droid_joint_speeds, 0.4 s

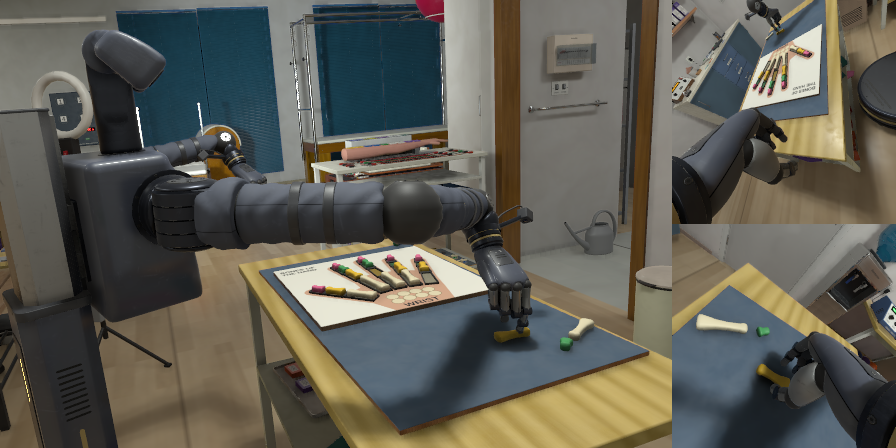R joints 88 52 -99 77 66 -107 137, 547 -466 45, 0 0 -100, -40 -92 0, 19, tips 15 23 124, 15 71 126, 6 43 74, -10 40 66, -21 39 60. L joints 97 70 -91 76 126 -83 -70, 520 410 162, 0 0 -100, -24 97 0, 20, tips 15 -23 125, 15 -71 126, 7 -44 74, -10 -41 66, -21 -39 60. Torso joints 548. Base. Camera -248 -1002 463, 59 77 -23, 78 -62 -8

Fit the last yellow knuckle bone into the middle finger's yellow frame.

[-0.08, -0.02, 0.00, -0.03, -0.02, 0.07, 0.03, 0.88, 0.000, 0.010, 0.000, 0.000, -0.016, 0.000, 0.000, 0.000, 0.000, 0.000, 0.000, 0.000, 0.000, 0.000, 0.000, 0.00, 0.00, 0.00, 0.00, 0.00, 0.00, 0.00, 0.80, 0.000, 0.000, 0.000, 0.000, 0.000, 0.000, 0.000, 0.000, 0.000, 0.000, 0.000, 0.000, 0.000, 0.000, 0.000, 0.000, 0.000, 0.000, 0.000]
